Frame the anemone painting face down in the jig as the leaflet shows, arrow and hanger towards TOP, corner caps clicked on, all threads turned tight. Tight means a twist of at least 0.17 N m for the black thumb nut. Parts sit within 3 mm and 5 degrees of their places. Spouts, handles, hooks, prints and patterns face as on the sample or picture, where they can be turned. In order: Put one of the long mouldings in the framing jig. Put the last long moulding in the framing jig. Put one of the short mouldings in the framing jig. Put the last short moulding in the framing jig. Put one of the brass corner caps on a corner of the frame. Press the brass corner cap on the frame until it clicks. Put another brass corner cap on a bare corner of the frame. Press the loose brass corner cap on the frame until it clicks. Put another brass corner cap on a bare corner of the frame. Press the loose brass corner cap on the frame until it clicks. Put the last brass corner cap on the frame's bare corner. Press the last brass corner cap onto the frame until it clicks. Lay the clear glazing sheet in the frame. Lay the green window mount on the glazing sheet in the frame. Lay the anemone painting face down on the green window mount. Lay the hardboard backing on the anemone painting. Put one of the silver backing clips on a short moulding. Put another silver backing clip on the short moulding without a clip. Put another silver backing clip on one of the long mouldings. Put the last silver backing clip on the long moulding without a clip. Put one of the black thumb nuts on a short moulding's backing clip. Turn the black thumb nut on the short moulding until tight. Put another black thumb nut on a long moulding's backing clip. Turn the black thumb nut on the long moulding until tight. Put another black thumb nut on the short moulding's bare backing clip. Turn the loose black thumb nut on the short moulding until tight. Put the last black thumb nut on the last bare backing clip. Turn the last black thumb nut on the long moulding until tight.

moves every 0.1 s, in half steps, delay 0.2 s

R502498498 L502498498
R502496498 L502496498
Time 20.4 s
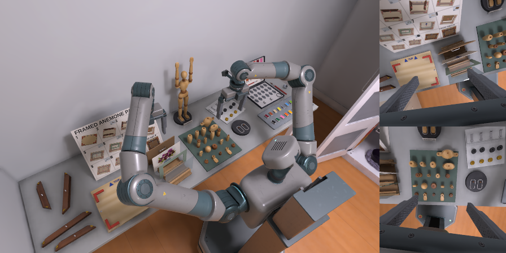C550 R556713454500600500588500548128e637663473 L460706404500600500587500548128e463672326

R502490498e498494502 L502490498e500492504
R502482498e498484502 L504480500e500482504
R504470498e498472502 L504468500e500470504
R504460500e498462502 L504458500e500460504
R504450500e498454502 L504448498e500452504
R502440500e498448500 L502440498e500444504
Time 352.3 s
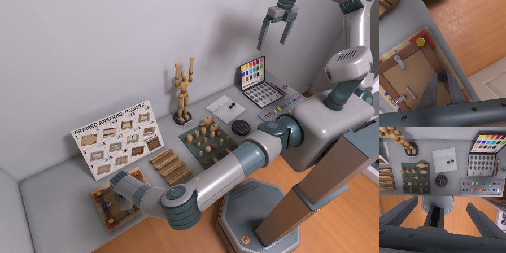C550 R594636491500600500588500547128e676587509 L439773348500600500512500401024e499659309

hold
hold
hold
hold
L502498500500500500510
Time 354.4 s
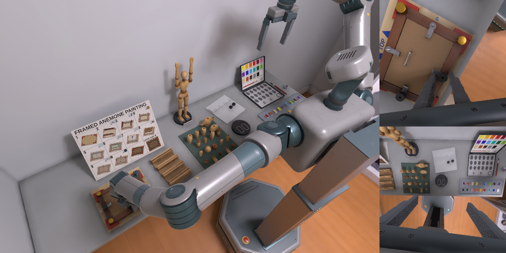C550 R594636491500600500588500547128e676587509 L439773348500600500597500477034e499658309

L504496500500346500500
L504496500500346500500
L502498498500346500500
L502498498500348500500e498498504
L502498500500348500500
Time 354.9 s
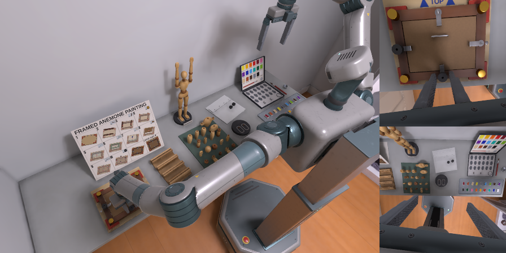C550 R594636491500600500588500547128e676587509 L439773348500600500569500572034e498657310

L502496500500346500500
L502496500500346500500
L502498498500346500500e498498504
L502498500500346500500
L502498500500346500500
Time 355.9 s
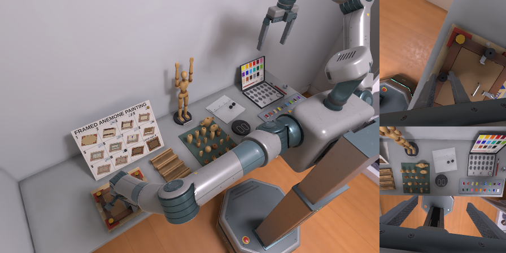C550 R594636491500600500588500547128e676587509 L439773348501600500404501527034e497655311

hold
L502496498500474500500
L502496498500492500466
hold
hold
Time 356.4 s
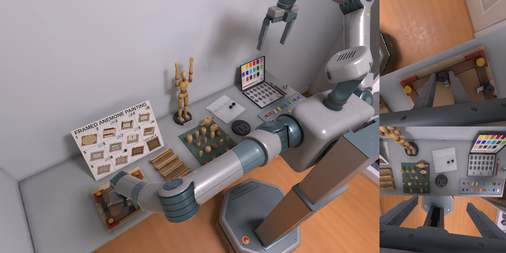C550 R594636491500600500588500547128e676587509 L439773348500600500408500461034e497654312

hold
L504498500500508500500
L504498500500546500500
L504498500500590500500e500510498
L504498500500626500500
L502498500500644500500
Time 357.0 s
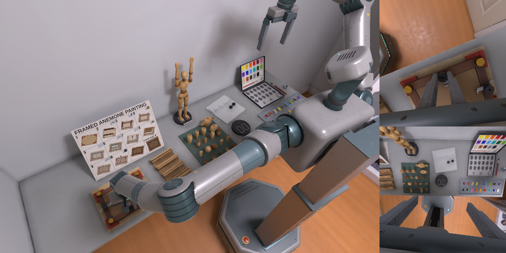C550 R594636491500600500588500547128e676587509 L439773348500600500406500465024e497654312

L502498500500650500500
L502498500500654500500e500512498
L502498500500654500500
L502498500500654500500
L502498500500654500500
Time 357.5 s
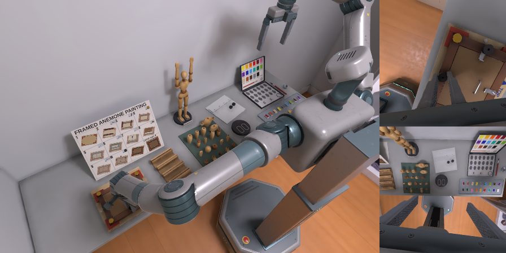C550 R594636491500600500588500547128e676587509 L439773348500600500415500553024e498655311

L502498500500654500500
L502498500500654500500e500512498
L502498498500654500500
L502498498500654500500
L502498498500654500500
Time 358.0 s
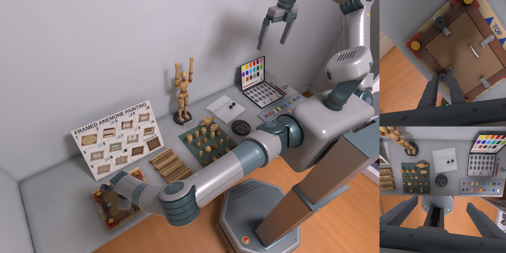C550 R594636491500600500588500547128e676587509 L439773348500600500502500600024e498656310

L502498498500654500500
L502498498500654500500e500506500
L502498500500654500500
L502498500500654500500
L502498500500654500500e500512498
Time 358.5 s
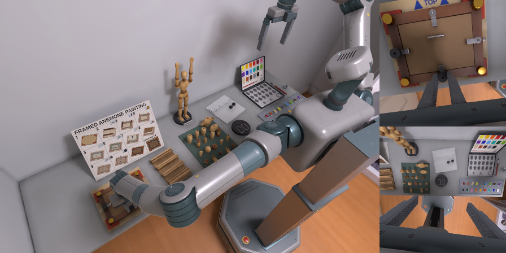C550 R594636491500600500588500547128e676587509 L439773348500600500587500549024e498657310

L502498498500654500500
L502498498500654500500
L502498498500654500500
L502498498500654500500
L502498498500654500500e500506500
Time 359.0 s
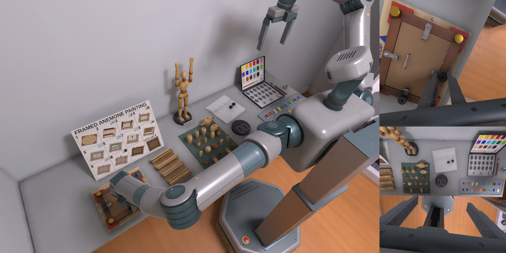C550 R594636491500600500588500547128e676587509 L439773348500600500587500450024e499659309

L502498500500654500500
L502498500500646500500
L502498500500608500500
hold
hold
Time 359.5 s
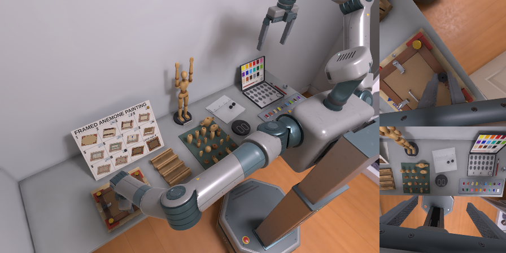C550 R594636491500600500588500547128e676588509 L439773348500600500502500400024e499659309

hold
hold
hold
L502498498500502500510
L502498498500500500509
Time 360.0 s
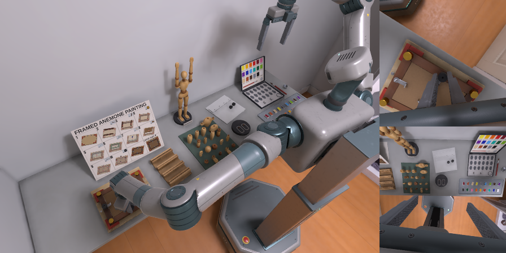C550 R594636491500600500588500547128e676588509 L439773348500600500475500403024e499659309

hold
hold
L502496500500494500500
L502496500500458500500e500504500
L502496500500414500500
L502498500500378500500
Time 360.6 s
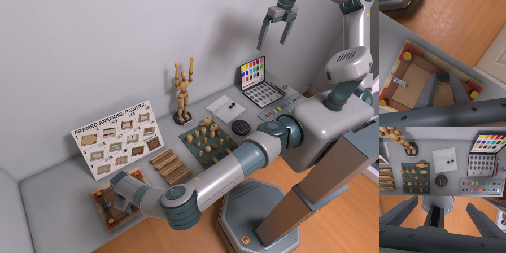C550 R594636491500600500588500547128e676588509 L439773348500600500476500403033e499659309

L502498498500362500500
L502498500500356500500e498502502
L502496500500354502500
L502496500500354502500
L504498498500354500500
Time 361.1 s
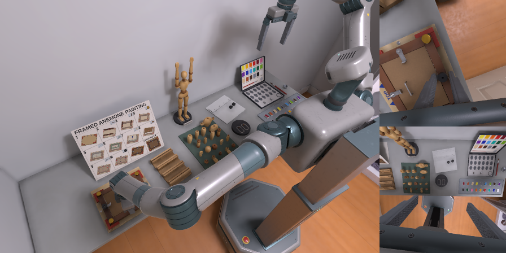C550 R594636491500600500588500547128e676587509 L439773348501600500546500411033e499659309

L504498498500354500500
L502498500500354500500
L502496500500354500500e496498506
L502498500500352500500
L502496500500352500500
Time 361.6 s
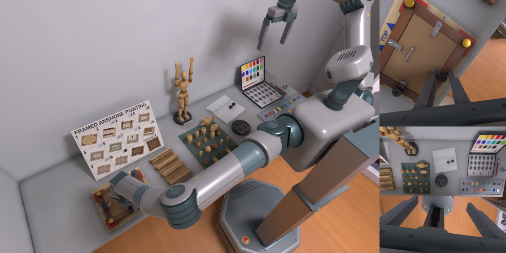C550 R594636491500600500588500547128e676587509 L439773348500600500599500489033e499658309

L502496498500352500500
L502496500500354500500e496498506
L504498498500354500500
L502498500500354500500
L502498500500354500500e498498504
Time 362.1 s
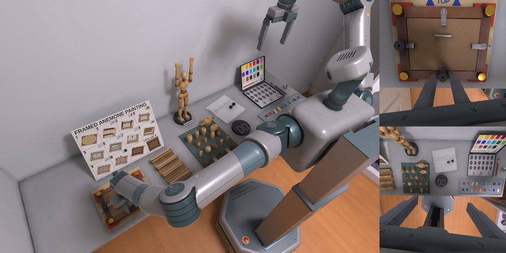C550 R594636491500600500588500547128e676587509 L439773348500600500564500577033e498657310

L502498500500354500500
L502498498500352500500
L502498498500352500500
L502496498500352500500e498498504
L502496500500354500500
